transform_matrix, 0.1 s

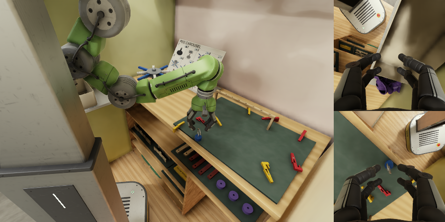R 65 -501 94, 0 0 -100, 19 98 0, 37, tips 18 -26 147, 18 26 147, -18 26 147, -18 -26 146. L 365 140 156, 10 -6 -99, 56 83 0, 38, tips 18 27 147, 18 -27 147, -18 -27 147, -18 27 147. Base. Camera -444 -316 558, 80 -7 -60, -8 -100 0
right matrix: -0.982 0.187 -0.003 0.065 0.187 0.982 -0.002 -0.501 0.002 -0.003 -1.000 0.094; gripper: 0.037; thumb: 0.018 -0.026 0.147; index: 0.018 0.026 0.147; middle: -0.018 0.026 0.147; ring: -0.018 -0.026 0.146
left matrix: -0.826 0.555 0.097 0.365 0.552 0.832 -0.060 0.140 -0.114 0.005 -0.993 0.156; gripper: 0.038; thumb: 0.018 0.027 0.147; index: 0.018 -0.027 0.147; middle: -0.018 -0.027 0.147; ring: -0.018 0.027 0.147
base: 0.000 0.000 0.000

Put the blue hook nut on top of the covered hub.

right matrix: -0.982 0.187 -0.003 0.065 0.187 0.982 -0.002 -0.502 0.002 -0.003 -1.000 0.089; gripper: 0.035; thumb: 0.018 -0.024 0.146; index: 0.018 0.024 0.146; middle: -0.018 0.024 0.146; ring: -0.018 -0.026 0.147
left matrix: -0.826 0.555 0.097 0.365 0.552 0.832 -0.058 0.140 -0.113 0.005 -0.994 0.156
